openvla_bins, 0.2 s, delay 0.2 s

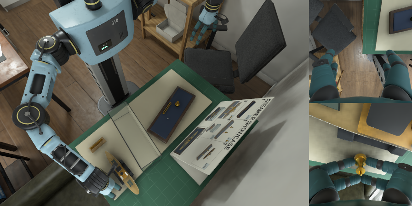R -213 381 777, -5 52 85, 87 45 -22, 17, tips 19 -17 107, 19 17 107, -19 7 101, -19 -7 101. L 242 -344 840, 0 44 90, -72 62 -30, 112, tips 19 66 131, 19 -66 131, -19 -66 131, -19 66 131. Base. Camera 1687, 0 -44 -90

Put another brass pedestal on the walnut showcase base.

128 126 123 128 128 128 4 128 127 129 128 129 129 128 129 129 128 127 129 128 128 128 128 128 128 255 128 128 128 128 128 128 128 128 128 128 128 128 128 128 128
